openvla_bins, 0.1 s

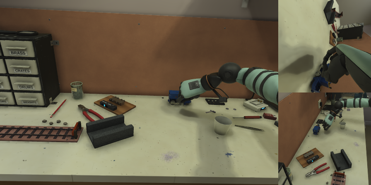R 204 38 813, -6 42 90, -99 6 -10, 0, tips 15 41 108, 21 52 109, 5 45 63, -12 42 56, -28 39 51. Camera 414, 5 -91 -42

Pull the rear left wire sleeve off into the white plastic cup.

137 131 117 126 135 139 0 128 128 128 128 128 128 128 128 128 128 128 128 128 128 128
